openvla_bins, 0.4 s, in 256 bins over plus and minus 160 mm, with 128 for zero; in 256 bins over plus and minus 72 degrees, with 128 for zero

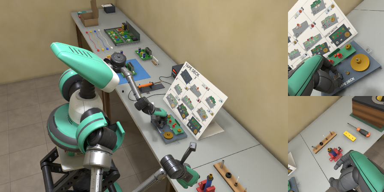R 179 301 1099, -1 2 100, 75 66 0, 13, tips 15 27 124, 15 67 125, 6 43 74, -10 40 66, -22 39 60. L 100 171 1547, 5 78 62, -91 29 -29, 2, tips 15 -36 124, 16 -60 126, 7 -45 62, -10 -44 55, -22 -42 51. Base. Camera 1096, 2 -80 -60

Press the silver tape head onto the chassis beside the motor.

128 128 128 128 128 128 33 128 128 128 128 128 128 128 128 128 128 128 128 128 128 128 128 128 128 128 128 128 10 127 135 130 127 120 130 128 128 127 128 127 128 128 128 128 128 128 128
